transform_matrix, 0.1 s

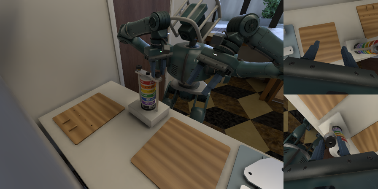R 410 -56 291, 0 0 -100, 82 -57 0, 36. L 492 128 321, 47 -34 -81, -59 -81 0, 63. Base. Camera 914 168 573, -69 -43 -59, -50 86 -4
right matrix: 0.574 0.819 0.001 0.410 0.819 -0.574 -0.002 -0.056 -0.001 0.002 -1.000 0.291; gripper: 0.036
left matrix: 0.656 -0.592 0.468 0.492 -0.482 -0.806 -0.343 0.128 0.580 -0.001 -0.814 0.321; gripper: 0.063
base: 0.000 0.000 0.000

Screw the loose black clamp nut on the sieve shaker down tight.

right matrix: 0.153 0.988 -0.003 0.410 0.988 -0.153 -0.004 -0.056 -0.004 -0.002 -1.000 0.291
left matrix: 0.656 -0.592 0.468 0.492 -0.482 -0.806 -0.343 0.128 0.580 0.000 -0.814 0.321
